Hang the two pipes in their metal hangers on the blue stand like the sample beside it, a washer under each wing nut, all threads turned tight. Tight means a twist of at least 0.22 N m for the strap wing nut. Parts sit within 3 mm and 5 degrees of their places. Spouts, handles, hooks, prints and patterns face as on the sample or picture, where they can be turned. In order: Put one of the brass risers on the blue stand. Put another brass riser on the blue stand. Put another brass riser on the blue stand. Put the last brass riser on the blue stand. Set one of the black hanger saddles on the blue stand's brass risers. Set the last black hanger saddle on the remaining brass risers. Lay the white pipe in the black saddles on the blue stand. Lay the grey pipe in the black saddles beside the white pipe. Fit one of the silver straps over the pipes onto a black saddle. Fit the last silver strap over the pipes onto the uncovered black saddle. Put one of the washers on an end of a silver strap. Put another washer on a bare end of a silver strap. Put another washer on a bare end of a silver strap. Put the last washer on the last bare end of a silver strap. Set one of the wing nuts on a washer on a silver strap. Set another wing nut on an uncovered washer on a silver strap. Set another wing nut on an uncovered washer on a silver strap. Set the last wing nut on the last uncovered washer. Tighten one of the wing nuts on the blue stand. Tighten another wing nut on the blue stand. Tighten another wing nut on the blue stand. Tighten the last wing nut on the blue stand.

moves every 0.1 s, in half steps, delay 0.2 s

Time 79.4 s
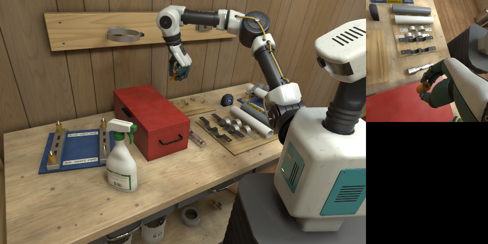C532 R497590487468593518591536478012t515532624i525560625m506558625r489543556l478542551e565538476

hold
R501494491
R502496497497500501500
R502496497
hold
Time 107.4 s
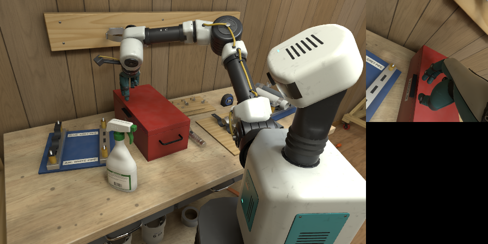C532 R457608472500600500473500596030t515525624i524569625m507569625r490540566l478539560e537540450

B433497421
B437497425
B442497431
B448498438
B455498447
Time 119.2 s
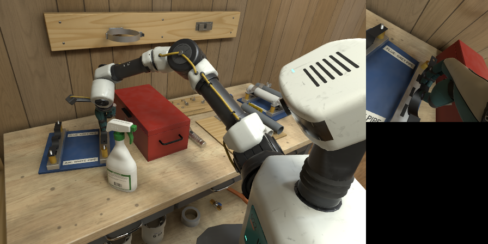C532 R429638457500600500471500596012t514532624i524559625m507559625r490543556l478542551e507553422

R499512497
R501512498503500499500
R503514499
R504516498
R504518498
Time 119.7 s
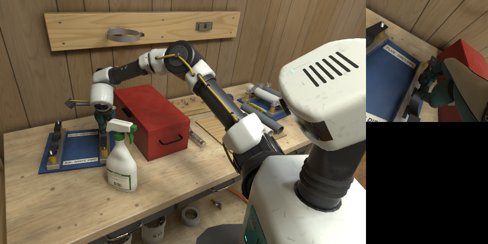C532 R428641457500600502472498596012t514532624i524559625m507559625r490543556l478542551e505554421

R504516498
R503510499
hold
R502496497
hold
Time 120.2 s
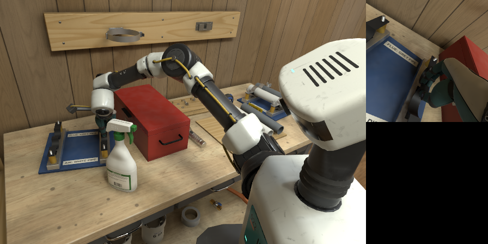C532 R428646457500600502472498596012t514532624i524559625m507559625r490543556l478542551e503556421

hold
R504498498t501508498i500497499m499495498
Rt500501500i500500501m500499500
Rt500498500i500502500m500502500
Rt500496500i500504500m500504500
Rt500494500i500508499m500508500r500499502l500499501
R501496498m500507500r501497503l500500503
Rt500499500i500504500m500504500r500498506l500499503
Rr500499504l501498506
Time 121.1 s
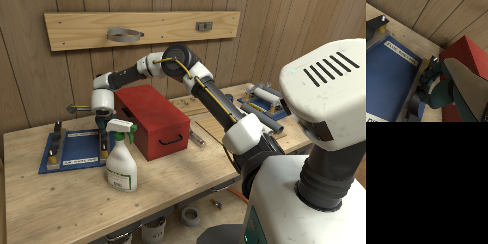C532 R428646457500600502472498596022t514527624i524564626m506564625r490542556l478542551e503556421

R504484498r500500503
R504466498r500500502l500500503
R508438495r500500502l500500502
R516412494500504500500r500500502
R531390489500508500500r500500502
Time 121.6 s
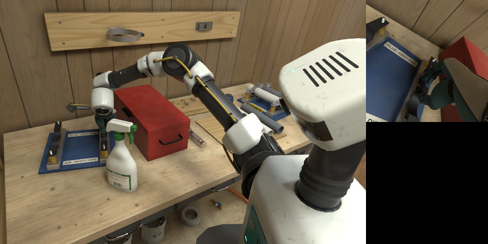C532 R428644457500600502472498596027t514526624i524568626m506568625r490540563l478539558e504555421

R546380484498514499500r500500502l501500501
R561384480497518501500
R567398477497520501500
R565420477497520501500
R551446483498516499500
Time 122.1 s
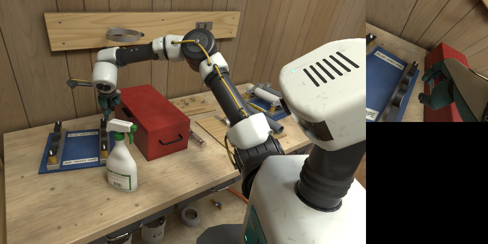C532 R436619454500600502480498598027t514526624i524568626m506568625r490540566l479539560e517545424

R534468488499510497500
R516484494
R505494496
hold
hold
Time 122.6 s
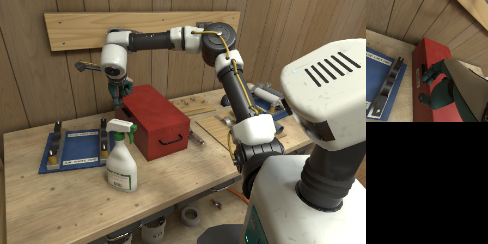C532 R446608451500600500491500600027t514526624i524568626m506568625r490540566l479539560e527542426

hold
Rt500496501i500505501m500502500r500500501
Rt500485502i500517502m500512502r500499514l500499504
Rt500472501i498528501m499525502r498511539l501500525
Rt501468498i497528498m498531500r497546553l497523545
Rt501477497i497519497m498523499r497563538l492558538
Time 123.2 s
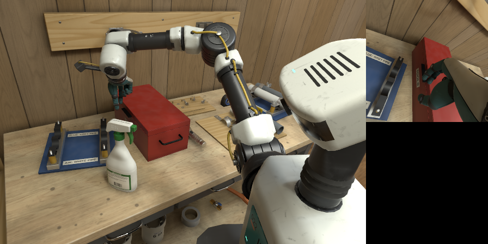C532 R446608451500600500491500600038t514520626i524575627m506572626r490539570l479539561e527542426

Ri499510497m498514498r499553514l492559516
Rr501522500l496539497
Rm500503499r501509498l500515494
Rl501506497
B496498493
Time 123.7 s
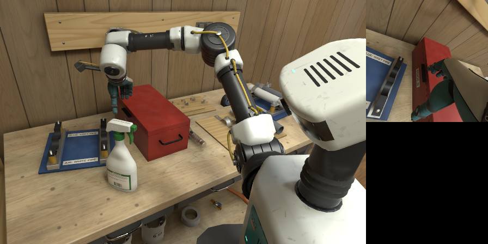C532 R446608451500600500491500600096t515488623i521603625m504605626r487603623l471598605e527542426

B488495481
B479491467
B470487455
B463485445
B458483436
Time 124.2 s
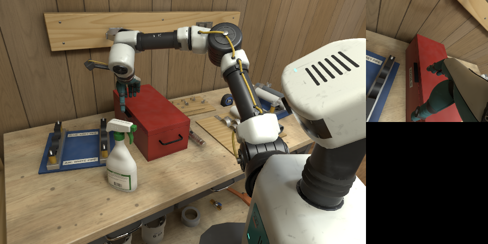C532 R456608458501600501496499600096t515488623i521602625m504606625r488606621l472604602e537542430

B455482430
B453482428
B453482429
B457483433
B460484438
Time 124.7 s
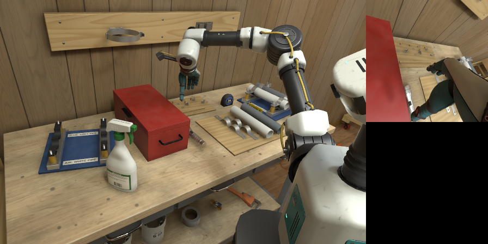C532 R515608488500600500519500598096t515488623i521602625m504606625r488606621l472604602e586542442

B466487447
B473489458
B482492471
B491496485
hold
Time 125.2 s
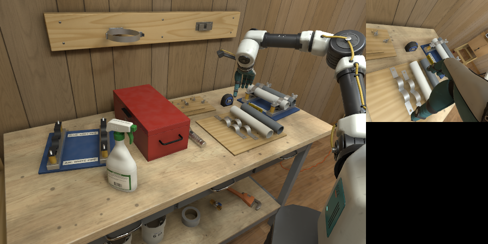C532 R572607502500600500539500592096t515488623i521602625m504606625r488606621l472604602e630542442

hold
hold
hold
hold
hold
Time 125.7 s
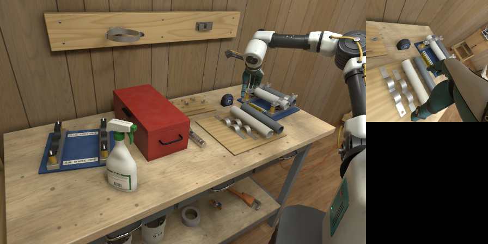C532 R577608503501600500542500591096t515488623i521602625m504606625r488606621l472604602e635542441

hold
hold
hold
hold
hold
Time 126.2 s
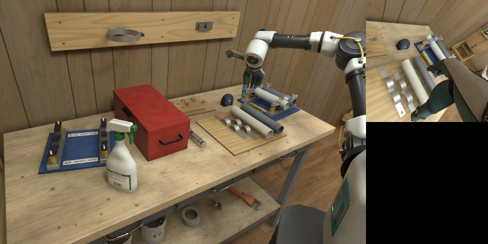C532 R578608503500600500542500591096t515488623i521602625m504606625r488606621l472604602e635542441

R515506507500512500500t500508501i500498500m500495500r500495500l500497502
R528520520500524500500t500517501i500490500m500488500r500488500l500491505
R544546535500542500500m500488500r500488500
R555572545500552500500t499513500i500493499m500488500r500488500l500491504
R560596548500556500500i500492499m500488500r500488500l500491503
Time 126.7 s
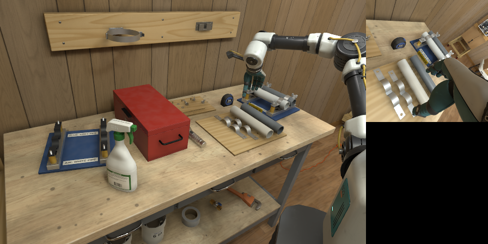C532 R581610506500600500551500586081t516500624i521594627m504598625r488598621l472598606e635543442

R557610544500554500500t500505500i500499500m499500500r500495500l501495502
R545612534503542499500t501512500i500496500m500499500r500496500l501495501
R533604523503530499500t500502500i500495500m500495500r500497500l500496500
R518582512502516501500i500496500m500495500l500496500
R509556504500508500500i500497500m500495500
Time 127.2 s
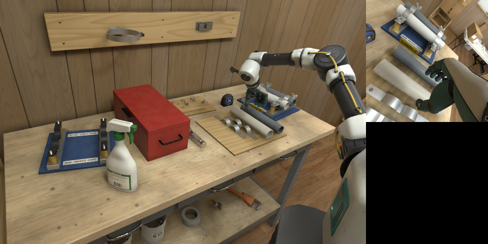C532 R593636517500600500581500558058t515514624i521587626m504589625r488586621l473587610e627555450

R504526498
hold
R500496496
hold
hold
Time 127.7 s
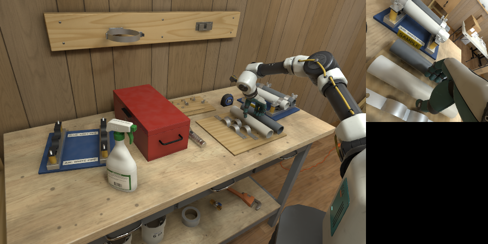C532 R595646518500600500584500554056t515511624i521583626m504582626r488583621l473585609e623561452

R505514496
R508532495502502501500
R508540495
R505534496
R502520497
hold
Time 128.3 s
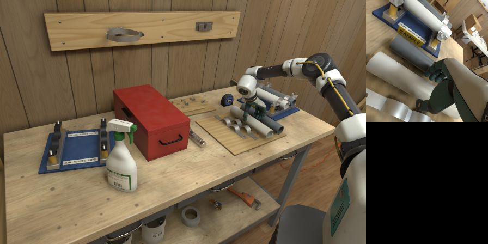C532 R596651518500600500585500553056t515511624i521583626m504582626r488583621l473585609e622563453

hold
Rt500505500i500495500m500495500r500495500l500496500
hold
Ri500495500m500495500r500495500l500496500
Rt500504500i500495500m500494500r500495500l500496500
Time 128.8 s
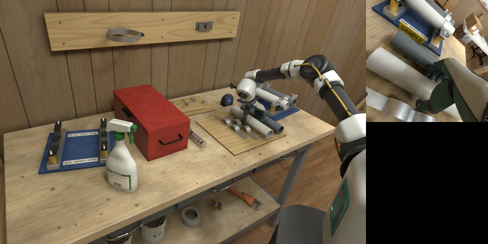C532 R596654518500600500585500553054t515512624i521582626m504581626r488582621l473583609e621564453

Rt500504500i500495500r500495500l500496500
Rt500499500i500494500m500500499r500495500l500496500
Rt501510499i500495499m500498499r500499500l500494500
Rt502522496i500491498m500495498r500498500
Rt502531493i500487497m500492498r500497499
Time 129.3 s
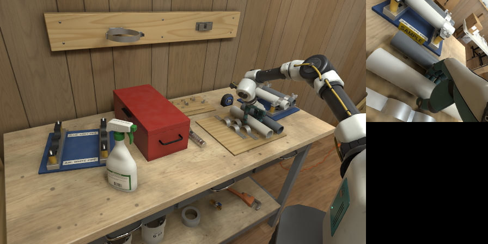C532 R596654518500600500585500553045t515515624i521574626m504576625r488575622l473576609e621564453

Rt502529493i500486497m500492498r500496499
Rt502529493i500484497m500490498l500498500
hold
Ri499484496
hold
R500484496
R500462496
R498428492500498500500
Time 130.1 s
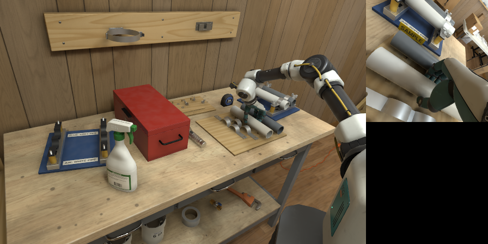C532 R596654518500600500585500553042t515518625i521574625m504575625r488575621l472571609e621564453

R497392486500496500500
R492368476500490500500
R485358464500484500500t500529492
R476358452500478500500
R471360441500472500500
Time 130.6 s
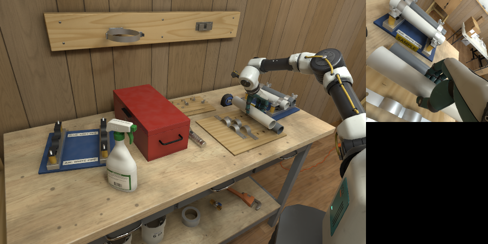C532 R595637516500600500583500556042t516518625i520574625m504574625r488574621l472570609e628557450

R467372433498468499500
R466384428499466497500
R468406434500470500500
R476432449500476500500
R486460467499484502500
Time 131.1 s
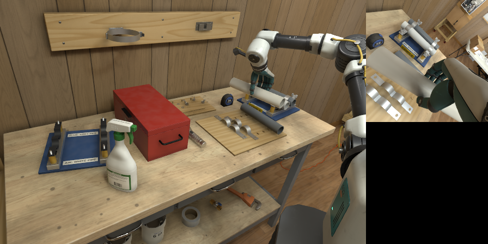C532 R588605502500600500568500573041t516518625i520574625m504574625r488574621l472570609e637543442

R492482483
R497494493
hold
hold
Rt499529492i500484497
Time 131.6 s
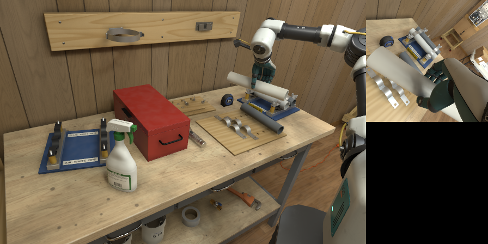C532 R584596495500600500559500581041t516518625i520574625m504574625r488574621l472570609e640538438

B504501504
B510504510
B517507518
B524509526
B532512533
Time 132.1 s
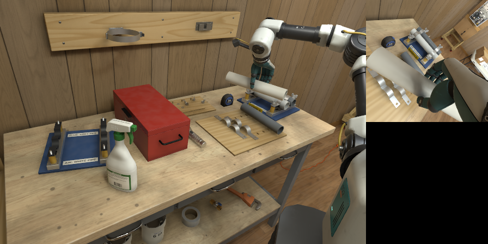C532 R582596495499600500558500582041t515518624i520574626m503575625r488575621l472570609e636538438

B538515538
B542517543
R498496496501500498500 B545518548
R499494497 B547519551
B549520552
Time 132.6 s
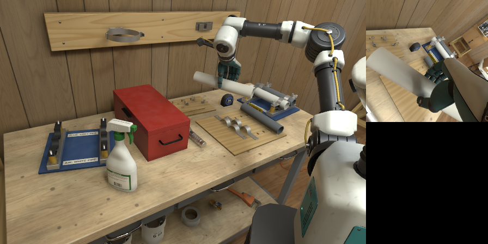C532 R542596491500600500547500588041t515518624i520574626m503575625r488575621l472570609e605538441

B550521553
B550521553
R500496496 B548520551
B545518548
B541516544
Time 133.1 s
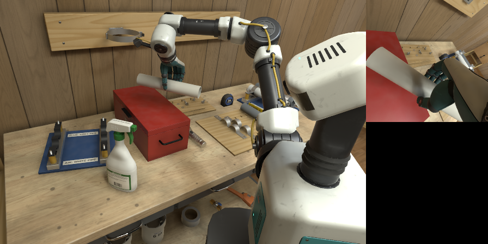C532 R485596476500600500530500596041t515518624i520574626m503575625r488575621l472570609e556537438

B537515540
B532513534
B526510527
B519507520
B512504512
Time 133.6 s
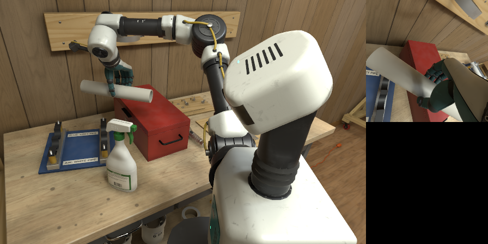C532 R441597455500600500514500599041t515518624i520574626m503575625r488575621l472570609e518538429

hold
hold
hold
hold
Rt499529492m501490497l499500500
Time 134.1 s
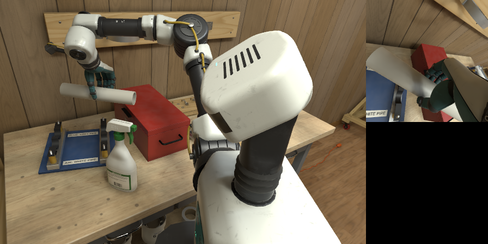C532 R431596449500600500510500599041t515518624i520574626m503575625r488575621l472570609e508538426

hold
hold
hold
hold
R488506492500492500500
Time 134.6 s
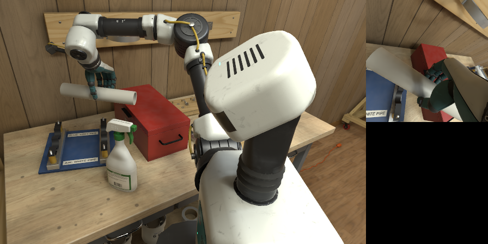C532 R430596448500600500510500599041t514518624i521574626m504575625r488575622l472571609e507538426

R468522487500482500500
R444548480500470500500
R430572476500464500500
R425596476500462500500l501498500
R431610477499464502500
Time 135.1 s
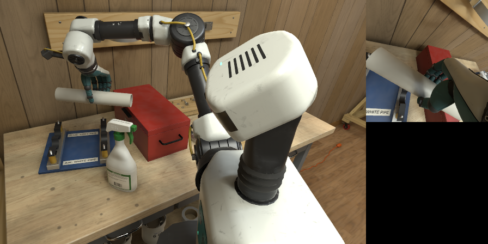C532 R425601447500600500500500600041t514518624i521574626m504575625r488575622l472571609e503538424

R448614481499472502500
R465608487501480503500
R482584491501488503500
R493558496
R499526497
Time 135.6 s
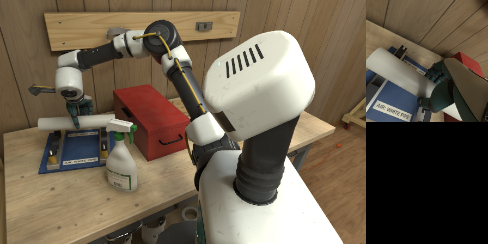C532 R410627443501600500474500597041t514518624i521574626m504575625r488575622l472570609e488543421

hold
hold
hold
hold
R501504498501500498500
R499514497500500496500
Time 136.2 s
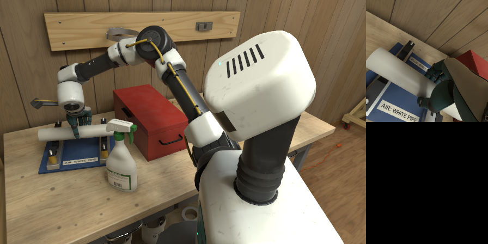C532 R409636442500600500472500596041t514518624i521574626m504575625r488575622l472570609e485546421

R499518497
R501514498t501529492l500499500
R503518499
R504524498
R504526498
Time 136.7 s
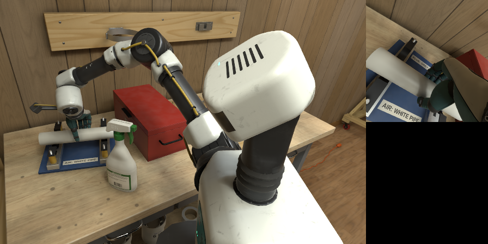C532 R408640442502600500472500596041t514518624i521574626m504575625r488575622l472570609e482547419

R502520497
R503510499
hold
hold
hold
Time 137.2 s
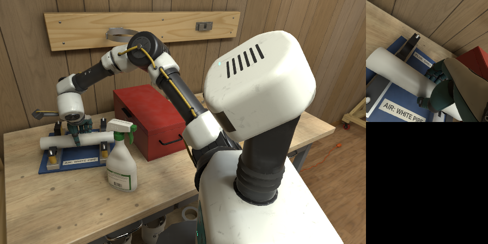C532 R408645442502600500472500596042t514518624i521574626m504574625r488575621l472570610e479549419

R501500498t501523495i500489498m500492498r500497500
Rt500508499i500496499m500497499r500499500l501500500
Rt500499500i500501500m500501500r500501500l500501500
Rt500497500i500503500m500503500r500504500l500504500
Rt500496500i500505500m500505500r500506500l500505500
Ri500505500m500506500r500504500l500510500
Rt501499500i500503500m500503500l500509500
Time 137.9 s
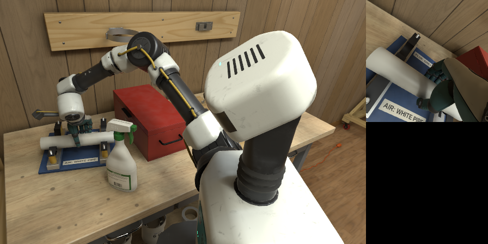C532 R408646442502600500472500596047t514514624i521576626m504577625r488577622l472572610e479550419

hold
R504492498t500501500m500499500
R504476498t500501500
R504456498t500499500i500502500m500502500r500503500l500503500
R508424495t500498500
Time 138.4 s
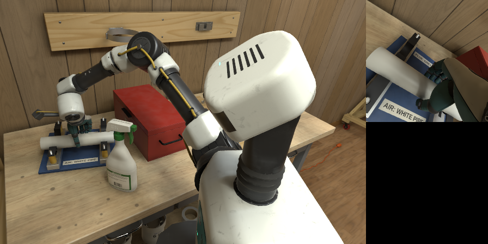C532 R408645442502600500472500596052t515513624i521580625m504580625r488580622l472582610e479550419

R514400493500504500500r500502500
R531384489502508501500
R547380483502512501500
R559390479499514502500
R562408478499516502500
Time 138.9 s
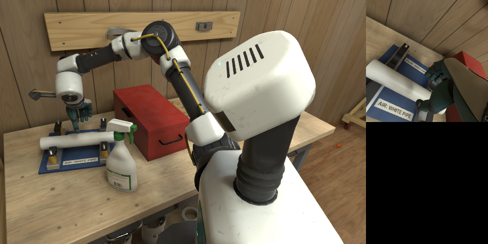C532 R412625441501600501475500597056t515511624i521582625m504582625r487583622l472585610e488543421

R552436481499514502500
R540458485500512500500
R523478491
hold
R502496497
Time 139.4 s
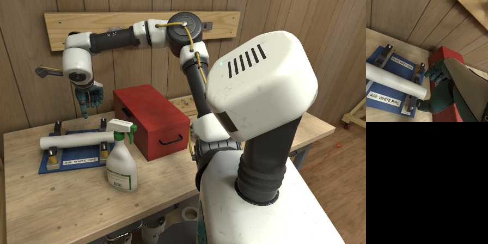C532 R424608437499600500486500599056t515511624i521582625m504582625r487583622l472585610e503537423

hold
hold
B499499499
B496497494
B492494488
B487490481
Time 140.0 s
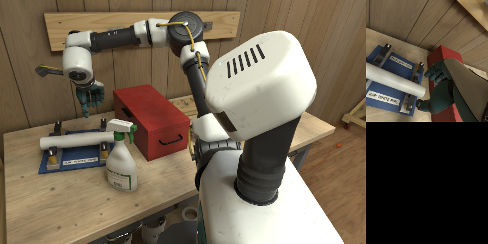C532 R424608437500600500487500599056t515511624i521582625m504582625r487583622l472585610e504537424

B482486474
B477483468
B473480463
B470478459
B468477454
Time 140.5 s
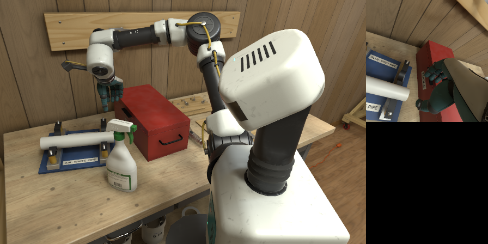C532 R441608451500600500494500600056t515511624i521582625m504582625r487583622l472585610e520537433

B465475450
B463474448
B461472445
B460472444
B460471444
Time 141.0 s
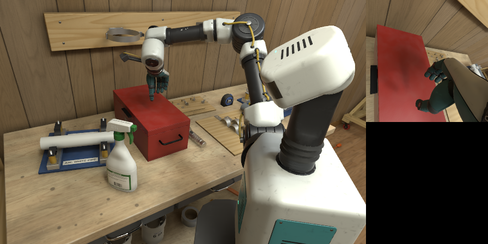C532 R482608479500600500511500599056t515511624i521582625m504582625r487583622l472585610e556537447

B461472444
B461472445
B463474448
B464475450
B468477454
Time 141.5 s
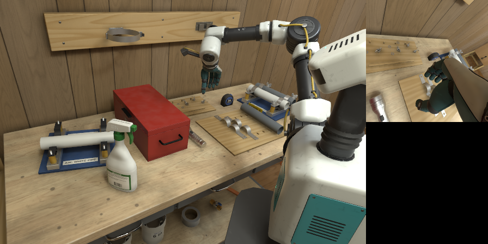C532 R537608502500600500531500595056t515511624i521582625m504582625r487583622l472585610e602536455

B471478458
B474480463
B478484468
B482487474
B486490480
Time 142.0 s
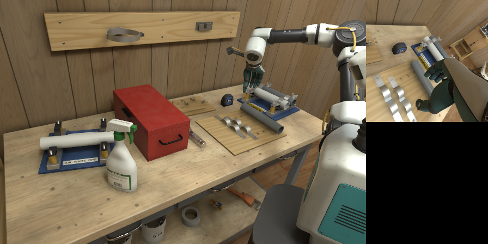C532 R584607512500600500547500588056t515511624i521582625m504582625r487583622l472585610e640536455

B491493487
B496496494
hold
hold
hold
